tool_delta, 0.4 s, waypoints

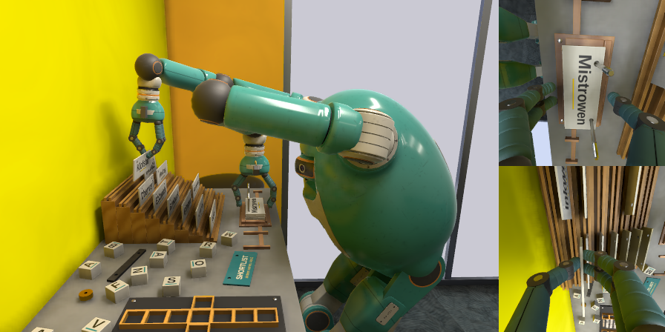R -292 203 975, -9 100 -2, 100 9 0, 0, tips 0 -9 145, 12 7 146, -12 7 146. L 13 369 1016, 0 100 -2, -100 0 -1, 77, tips 0 48 145, 12 -47 147, -12 -46 147. Base. Camera 414, 0 24 97, 100 1 0

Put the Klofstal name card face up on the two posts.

R543591504451487506500t500511494i500492496m500490496 L501531413469503510499t500501500i500500500m500500500 B500500500
